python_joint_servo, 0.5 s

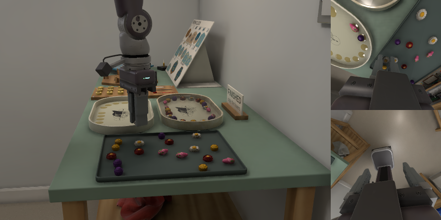R joints -17 9 25 122 0 24 17, 333 -106 234, 0 0 -100, 0 -100 0, 94. L joints 48 44 32 92 2 11 8, 306 457 56, 1 0 -100, 85 -53 1, 20. Torso joints 819. Base. Camera 708 -193 304, -43 86 -28, 89 45 -1
right.servo_j([-0.292, 0.161, 0.433, 2.131, 0.003, 0.419, 0.289])
right.gripper.move(0.094)
left.servo_j([0.834, 0.775, 0.559, 1.612, 0.041, 0.184, 0.136])
left.gripper.move(0.020)
torso.move(0.819)
base.move(0.000, 0.000, 0.000)

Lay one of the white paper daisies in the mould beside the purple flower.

right.servo_j([-0.290, 0.162, 0.433, 2.130, 0.001, 0.419, 0.289])
left.servo_j([1.038, 0.813, 0.555, 1.576, 0.003, 0.188, -0.069])
left.gripper.move(0.019)
